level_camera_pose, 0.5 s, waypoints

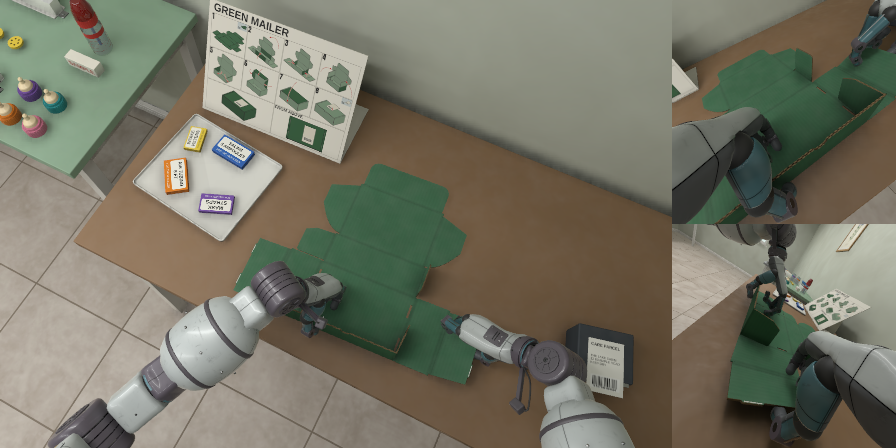R 292 1231 240, -12 99 11, -73 -16 67, 37, tips 23 18 142, 23 97 144, 8 54 93. L -23 1238 295, 1 93 -36, -55 -30 -78, 37, tips 22 -18 142, 23 -97 143, 9 -54 93. Base. Camera 1260, 0 92 40, 100 0 0
R573808310488599511427484567037t500500500i500500500m500500500 L494810324501593464445470422037t500500500i500500500m500500500 B500500500

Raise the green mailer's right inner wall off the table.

R567791312471592527432460562037t500501500 L494813322500592461446467423042t500499499i500488503
